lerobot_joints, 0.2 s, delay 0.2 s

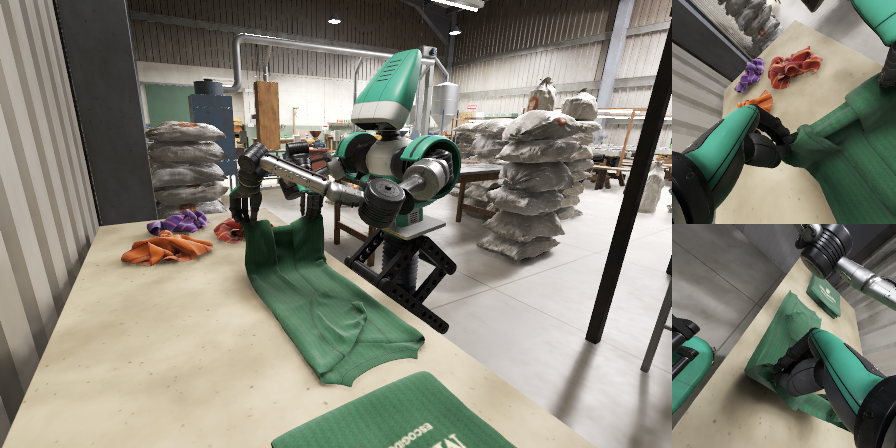R joints 66 28 -50 121 81 -87 -10, 362 33 991, 0 -1 -100, 1 100 -1, 0, tips 15 34 124, 22 48 125, 3 48 125, -13 47 121, -28 49 109. L joints 83 25 -57 74 95 -85 -46, 561 33 992, 0 0 -100, 0 100 0, 0, tips 13 -44 123, 23 -54 124, 4 -56 125, -13 -50 121, -28 -52 109. Torso joints 226. Base. Camera 796 945 1268, -47 -83 -29, -87 49 1
{"right_j1.pos": 66.2, "right_j2.pos": 28.0, "right_j3.pos": -50.1, "right_j4.pos": 120.8, "right_j5.pos": 81.0, "right_j6.pos": -86.8, "right_j7.pos": -9.5, "right_grip.pos": 0, "right_thumb_x.pos": 15.4, "right_thumb_y.pos": 34.4, "right_thumb_z.pos": 124.2, "right_index_x.pos": 21.6, "right_index_y.pos": 47.7, "right_index_z.pos": 124.8, "right_middle_x.pos": 3.5, "right_middle_y.pos": 47.6, "right_middle_z.pos": 125.5, "right_ring_x.pos": -12.8, "right_ring_y.pos": 47.1, "right_ring_z.pos": 121.5, "right_little_x.pos": -28.0, "right_little_y.pos": 48.9, "right_little_z.pos": 109.1, "left_j1.pos": 83.2, "left_j2.pos": 24.7, "left_j3.pos": -57.5, "left_j4.pos": 73.5, "left_j5.pos": 95.2, "left_j6.pos": -84.5, "left_j7.pos": -45.7, "left_grip.pos": 0, "left_thumb_x.pos": 13.3, "left_thumb_y.pos": -43.7, "left_thumb_z.pos": 122.8, "left_index_x.pos": 22.6, "left_index_y.pos": -53.8, "left_index_z.pos": 124.5, "left_middle_x.pos": 4.3, "left_middle_y.pos": -55.9, "left_middle_z.pos": 125.4, "left_ring_x.pos": -12.9, "left_ring_y.pos": -50.2, "left_ring_z.pos": 121.5, "left_little_x.pos": -28.0, "left_little_y.pos": -51.7, "left_little_z.pos": 109.1, "t1.pos": 225.9, "forward.pos": 0.0, "left.pos": 0.0, "turn_left.pos": 0.0}

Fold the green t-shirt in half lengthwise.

{"right_j1.pos": 72.6, "right_j2.pos": 19.4, "right_j3.pos": -51.5, "right_j4.pos": 115.4, "right_j5.pos": 80.7, "right_j6.pos": -88.6, "right_j7.pos": -5.0, "right_grip.pos": 0, "right_thumb_x.pos": 20.3, "right_thumb_y.pos": 73.3, "right_thumb_z.pos": 104.3, "right_index_x.pos": 17.7, "right_index_y.pos": 26.5, "right_index_z.pos": 113.3, "right_middle_x.pos": 5.2, "right_middle_y.pos": 36.4, "right_middle_z.pos": 119.2, "right_ring_x.pos": -12.8, "right_ring_y.pos": 47.1, "right_ring_z.pos": 121.5, "right_little_x.pos": -27.8, "right_little_y.pos": 49.6, "right_little_z.pos": 109.1, "left_j1.pos": 85.5, "left_j2.pos": 28.4, "left_j3.pos": -54.7, "left_j4.pos": 73.6, "left_j5.pos": 97.8, "left_j6.pos": -89.6, "left_j7.pos": -46.9, "left_grip.pos": 0, "left_thumb_x.pos": 20.1, "left_thumb_y.pos": -76.1, "left_thumb_z.pos": 104.0, "left_index_x.pos": 19.7, "left_index_y.pos": -37.3, "left_index_z.pos": 116.4, "left_middle_x.pos": 4.9, "left_middle_y.pos": -44.2, "left_middle_z.pos": 120.1, "left_ring_x.pos": -12.9, "left_ring_y.pos": -50.7, "left_ring_z.pos": 121.4, "left_little_x.pos": -28.0, "left_little_y.pos": -51.6, "left_little_z.pos": 109.1, "t1.pos": 226.1, "forward.pos": 0.0, "left.pos": -0.1, "turn_left.pos": 0.0}
